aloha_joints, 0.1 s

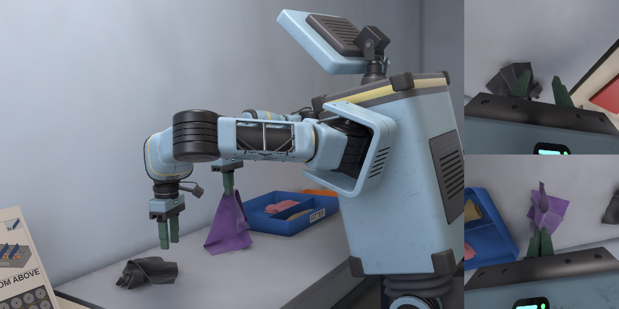R joints 103 2 -88 62 -90 92 -119, 538 12 187, -1 0 -100, 3 100 0, 3. L joints 123 61 -125 102 -84 72 -126, 452 380 134, 0 0 -100, -29 96 0, 45. Torso joints 495. Base. Camera -464 1267 534, 61 -78 -14, -79 -61 -5
[2.155, 1.073, -2.176, 1.785, -1.463, 1.253, -2.207, 0.40, 1.798, 0.044, -1.543, 1.080, -1.579, 1.599, -2.076, 0.02, 0.495, 0.000, 0.000, 0.000]

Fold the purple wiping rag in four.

[2.155, 1.073, -2.176, 1.785, -1.463, 1.253, -2.207, 0.40, 1.802, -0.026, -1.546, 0.852, -1.586, 1.594, -2.235, 0.04, 0.495, 0.000, 0.000, 0.000]
